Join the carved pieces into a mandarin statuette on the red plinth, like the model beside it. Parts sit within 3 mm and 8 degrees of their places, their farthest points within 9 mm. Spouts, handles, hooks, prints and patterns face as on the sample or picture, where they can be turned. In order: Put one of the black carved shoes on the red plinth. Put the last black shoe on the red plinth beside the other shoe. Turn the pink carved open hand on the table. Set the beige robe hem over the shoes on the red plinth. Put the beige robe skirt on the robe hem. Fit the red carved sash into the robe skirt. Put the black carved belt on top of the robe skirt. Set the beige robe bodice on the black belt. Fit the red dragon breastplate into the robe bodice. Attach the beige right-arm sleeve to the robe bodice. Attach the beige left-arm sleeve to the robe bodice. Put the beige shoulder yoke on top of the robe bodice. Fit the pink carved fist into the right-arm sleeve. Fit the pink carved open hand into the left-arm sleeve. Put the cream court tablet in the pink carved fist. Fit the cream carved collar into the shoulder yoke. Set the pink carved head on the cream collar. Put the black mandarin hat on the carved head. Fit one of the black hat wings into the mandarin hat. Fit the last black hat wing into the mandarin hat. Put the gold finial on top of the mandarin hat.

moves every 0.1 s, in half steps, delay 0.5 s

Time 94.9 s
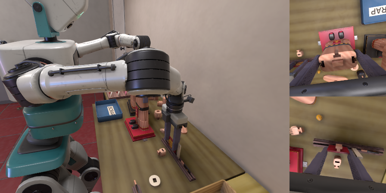C524 R536616383500600500535500406059e507517321 L502579427500600499466501594102e460513489

R425428515 L506432522502492501500
R418430515 L514450547500484500500
R417432517e482454499 L524478576501476498500
R416434521 L531500596501470498500
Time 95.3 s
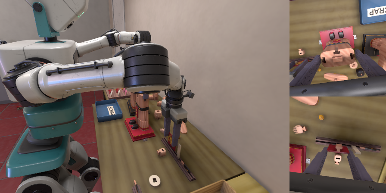C524 R534608383500600500535500406059e506515320 L502572427500600499466501594102e459511489

R418432527 L533508599500468500500
R424432537 L535512600502466501500
R432434551 L532512601502466501500
R446442571 L531512603501466498500
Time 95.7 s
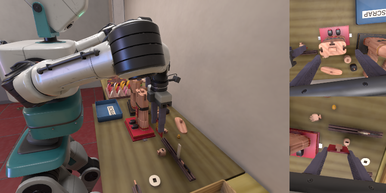C524 R518593386501600500535500406059e502506316 L505560435500600499457501590102e456504490

R464450588499500502500e496462588 L528510604501466498500
R477456597 L524510603500466500500
R486462598 L518512602500466500500
R492476583 L512512601501464498500
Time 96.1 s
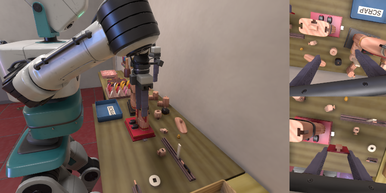C524 R501578394501600500535500406059e499496319 L512561456500600500436500577102e452506498

R495494557 L505510600503464499500
R498504529 L498512596502464501500
L495512594500464500500
R502500501 L492514595501464498500
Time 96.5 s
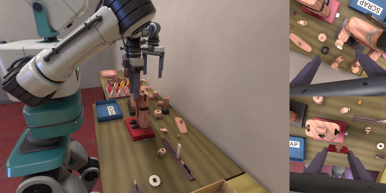C524 R494567413500600499535499406059e497488337 L518564479500600499419500558102e449509504

L490520594503464499500
L489534588502466501500
L491550580500468500500
L493566565501474498500
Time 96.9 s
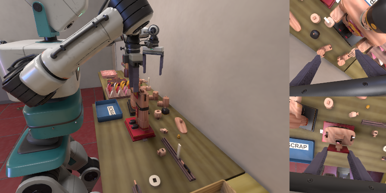C524 R492565423500600499535499406059e497487349 L518566501500600499406500534102e445511508

L496576548501482498500
L498582531500488500500
R500500500 L500586516502494501500e501532503
L500574504503498499500
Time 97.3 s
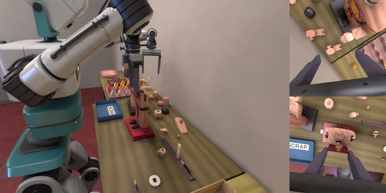C524 R493565423500600500535500406059e497487349 L516572520500600500400500508102e443515511

L500554500
L500532500
hold
L500502500
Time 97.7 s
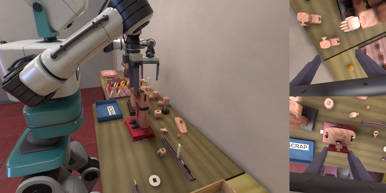C524 R493565423500600500535500406059e497487349 L515589530500600499400500495102e442522514

hold
hold
R503502502
R505506503
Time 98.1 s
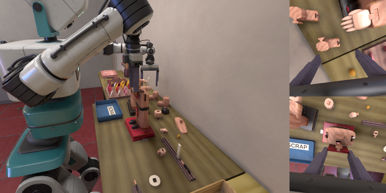C524 R493565423500600500535500406059e497487349 L515600530500600500400500494102e442527514

R505508503503500499500
R505506503
R503506502
R500508500
R500512500
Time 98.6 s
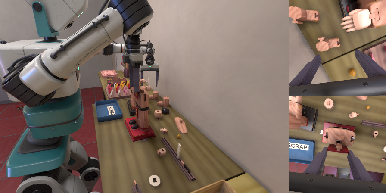C524 R493566424500600500535500406059e497488349 L515600530500600500400500494102e442527515

R500514500
R498522499
R498530499
R498536499
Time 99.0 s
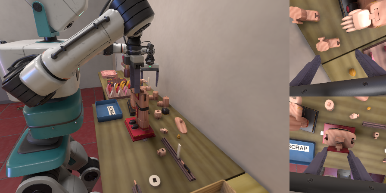C524 R494567424501600501535501406059e497488349 L515600530500600500400500494102e442527515

R498538499
R498536499
R498530499
R498516499
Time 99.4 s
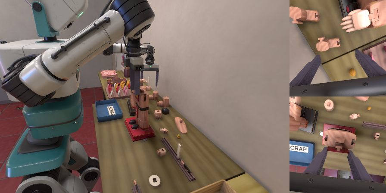C524 R494570424501600501535501406059e498489350 L515600530501600500400501494102e442527515

R498510499
R498508499
hold
hold
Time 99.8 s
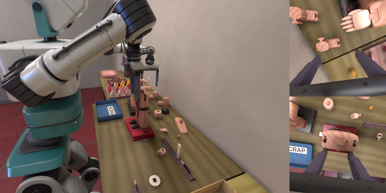C524 R494574424502600501535501406059e499491350 L515600530501600500400501494102e442527515

R498516499
R498522499
R498530499499500502500
R498534499
R498524499
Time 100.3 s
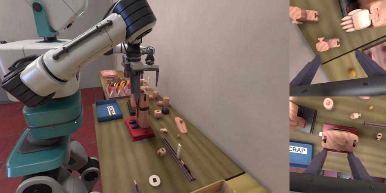C524 R494574424501600501535501406059e499491350 L515600530500600500400500494102e442527515

R499510497
R498508499
R498508499
hold
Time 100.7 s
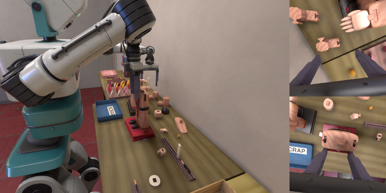C524 R494574424503600502534501406059e499491350 L515599530501600500400501494102e442527515

hold
R498516499
R498526499
R498534499e503508506
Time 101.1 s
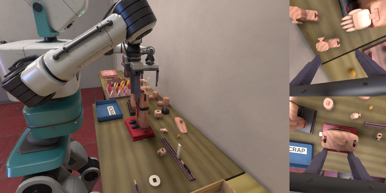C524 R494574424501600501535500406059e499491350 L515600530500600500400500494102e442527515

R499538497
R499526497
R499512497
R499508497
hold
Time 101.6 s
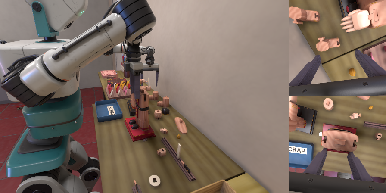C524 R494574424502600501535501406059e499491350 L515599530501600500400501494102e442527515

R498508499
hold
R498508499499500502510 L502500501500500500463
hold
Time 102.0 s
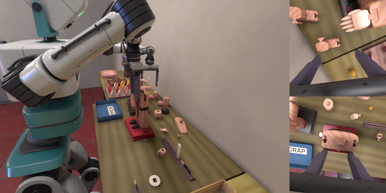C524 R494574424502600501535501406059e498490350 L515600530500600500400500494102e442527515

L500502500
hold
L500502500
hold
hold
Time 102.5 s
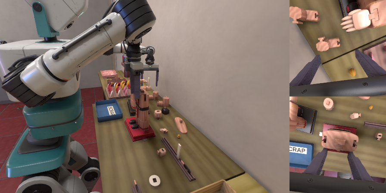C524 R494574424501600501535501406059e499491350 L515600530501600500400501494102e442527515

hold
R500496500 L500498500
R500482500 L496488502497498501500
R500468496500498500500 L484478507496496500500
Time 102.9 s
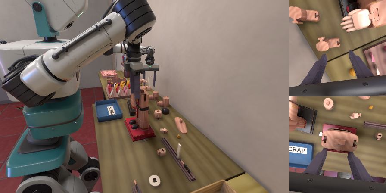C524 R494575424501600501535501406069e499491350 L515600530501600500400501494065e442527515

R503462474500486500500 L459478520492492498500
R505466450500470500500 L434482531488486498500
R511490421498450499500 L418486539485482498500
R516514408497438501500 L415490539482482499500
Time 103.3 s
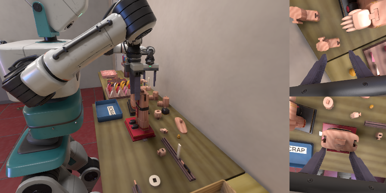C524 R494575424501600501535500406069e499491350 L515600530500600500400500494065e442527515

R523528419497430501500 L418494539482482499500
R534530441497428501500e510536441 L425498538485484498500
R546530468497426501500e511534472 L448510526490488497500
R553530491497426501500e515534495 L475520511496494500500
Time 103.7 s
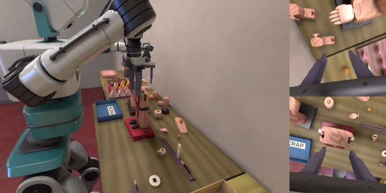C524 R494568419501600501545501411069e498489343 L507595535502600495401501488065e433526521

R559530513498430499500 L494516503
R560526525500436500500 L499506502
R543518525500452500500 L499500502500500500500
R527512518501470498500
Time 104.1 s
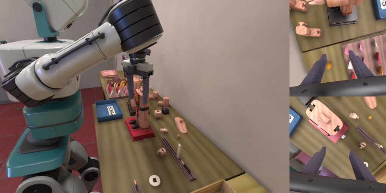C524 R500572402500600501583500444069e501496327 L489594543505598483403500475065e416527529

R513506510499486497500
hold
R500500500500500500500
hold
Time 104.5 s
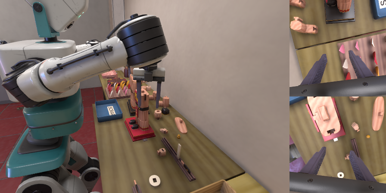C524 R512579403499600500600501493069e505504329 L486596545506598481404500472065e413528529

R500500500
B500500499
B502500489
B505500472
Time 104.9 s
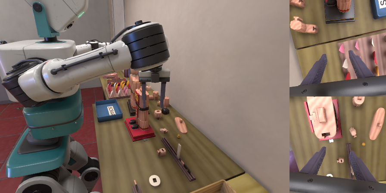C524 R516580405500600499600500507069e506506332 L486596545506598481404500472065e412528530

L504500498 B508500456
R502502497 L505500496 B510499446
B510499444
B508500451
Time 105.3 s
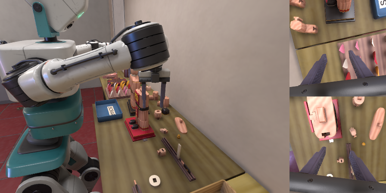C524 R516580405500600500600500507069e506506331 L487596545506598481404500472065e413528529

B506500465
B503500484
R501500503 L498502503
hold
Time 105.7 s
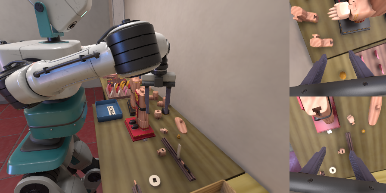C524 R520580390500600500600500493069e501506320 L510596532503598480401500486065e432528528

R499498502
hold
hold
hold
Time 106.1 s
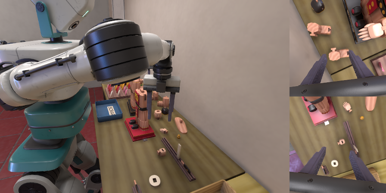C524 R521580380500600500599500484069e495506310 L524596522501598480400500495065e449528524

L508514502
L519528504
L523536504
L521532503
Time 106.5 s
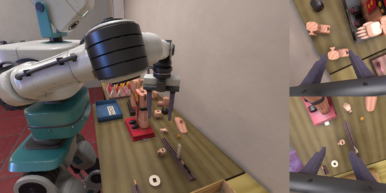C524 R521580381500600500599500484069e495506311 L523597523501598480400500494065e448528525

L512520502
hold
hold
hold
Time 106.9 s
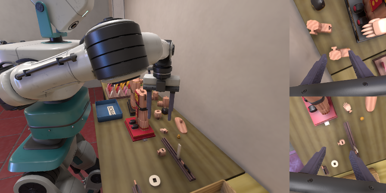C524 R521580381500600500599500484069e495506311 L526601524501598480400500494065e451529524

L499512502
L499524502
L497538501
L500544500
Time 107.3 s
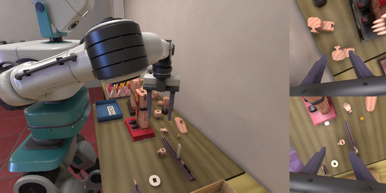C524 R521580381500600500599500484069e495506311 L528604524501598480400500494065e454531521

L500540500
L500528500
L499516502
hold
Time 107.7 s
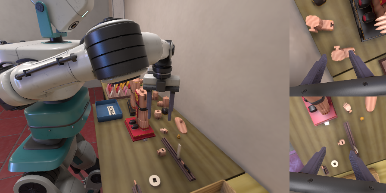C524 R521580381500600500599500484069e495506311 L528608524501598480400500494065e454532521

L500500500
hold
L500500500500500500460
L500500500500500500460
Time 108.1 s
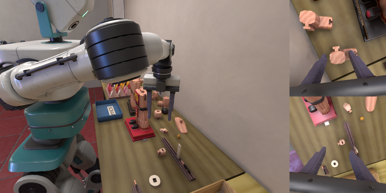C524 R521580381500600500599500484069e495506311 L528615524501598480400500494065e455536521

L500500500500500500460
L500500500500500500460
L500500500500500500490
L500500500500500500490
L500500500500500500490
hold
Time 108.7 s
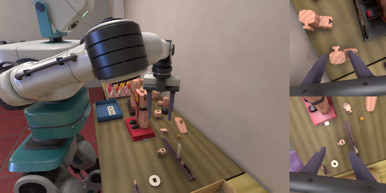C524 R521580381500600500599500484069e495506311 L528615524501598480400500494059e455536521

L500498500
L500484500
L500464500
L500434500
L500410500
L501398498
L499394497
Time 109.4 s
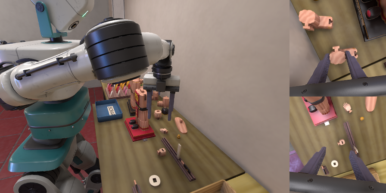C524 R521580381500600500599500484069e495506311 L528615524501598480400500494046e455536521

L498394492
L497396485500498500500
L497398477e501456494
L494400469499496502500e499454490
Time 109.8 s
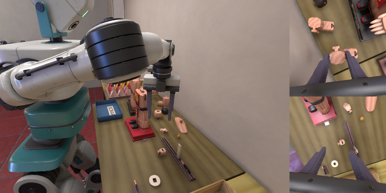C524 R521580381500600500599500484069e495506311 L528600524502598480400501494046e454531522

L491406456499494502500
L489414443500494500500
L485428429500492500500
L481442416499490502500
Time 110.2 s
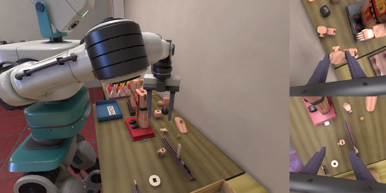C524 R521580381500600500599500484069e495506311 L528577522502598480400501493046e453523522

L480460406497490501500
L479474400498490499500
L477484399498488499500
L475486398497488501500e500484496
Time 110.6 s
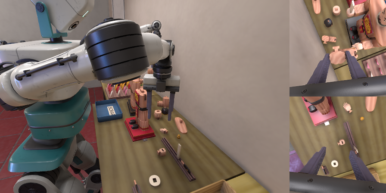C524 R521580381500600500599500484069e495506311 L525557511503598481401501489046e452514520

L472486399497488501500
L468488399499490502500
L459490403499490502500
L452490406497490501500
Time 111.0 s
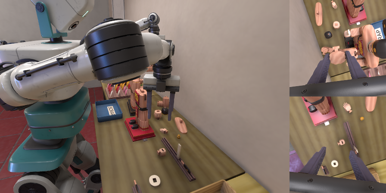C524 R521580381500600500599500484069e495506311 L521549491505598481402501481046e450511521

L444492413497492501500
L440502420498492499500e499484493
L446526430500494500500e498488496
L457552443499496502500
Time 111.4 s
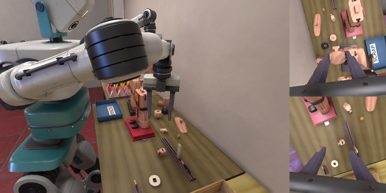C524 R521580381500600500599500484069e495506311 L514546469506598482404501473046e451507519

L472572464
L487578483497498501500
L496564495
L500544500
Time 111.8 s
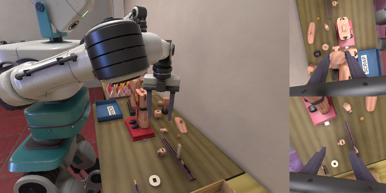C524 R521580381500600500599500484069e495506311 L502546451508598482406502466046e451504518

L502520501
L500506500
hold
hold
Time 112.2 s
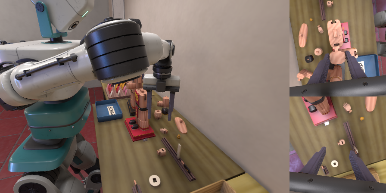C524 R521580381500600500599500484069e495506311 L496561444508598482407501464046e452507518

L502500497
L503504495
L504506493
L504506493500502500500
L502506497
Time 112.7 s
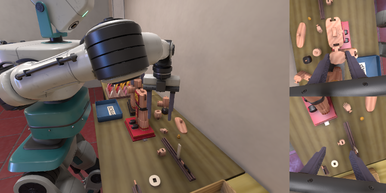C524 R521580381500600500599500484069e495506311 L496566444508598481407501464046e452510519

L500510500
L498512499
L500512500
L500514500
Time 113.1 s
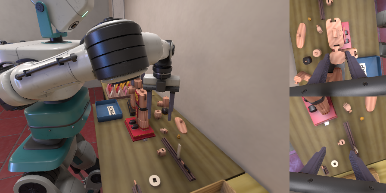C524 R521580381500600500599500484069e495506311 L497566443508598481407501464046e453510519

L500518500
L500518500
L501516498
L501510498
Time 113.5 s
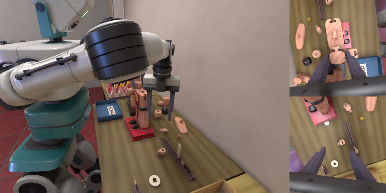C524 R521580381500600500599500484069e495506311 L497568442508598481406501465046e454511519

L501502498
L501500498
hold
hold
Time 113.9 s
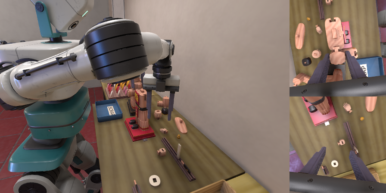C524 R521580381500600500599500484069e495506311 L497570442508598481406501465046e453512519

L501502498500500500511
hold
hold
hold
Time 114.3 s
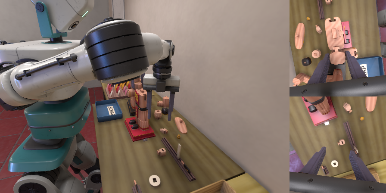C524 R521580381500600500599500484069e495506311 L497570442508598482406501465046e454512519

hold
hold
L500492500
L500478500e497484498
L500466500
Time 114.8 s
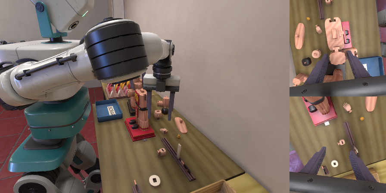C524 R521580381500600500599500484069e495506311 L497570442508598482406501465057e454512519

L500460500
L493466492505500503500
L484480475515500506500
L478494462523500508500
L474500460525500509500
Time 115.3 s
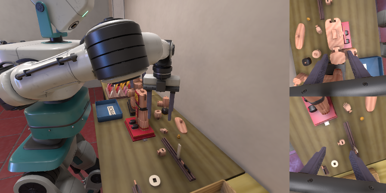C524 R521580381500600500599500484069e495506311 L497568442507598482406501465057e454510518

L478508469518500508500
L490520485510500503500
L498528496
L500528500
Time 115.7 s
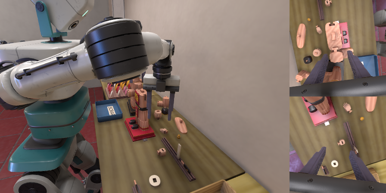C524 R521580381500600499599500484069e495506311 L496561440505599486406500465057e457505514

L500534500499500502500
L500540500
L500538500e503512502
L500536500
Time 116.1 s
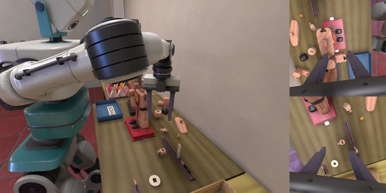C524 R521580380500600500599500484069e495506311 L491563433500600500406501465057e465500503

L500522500
L500510500
L500504500
hold
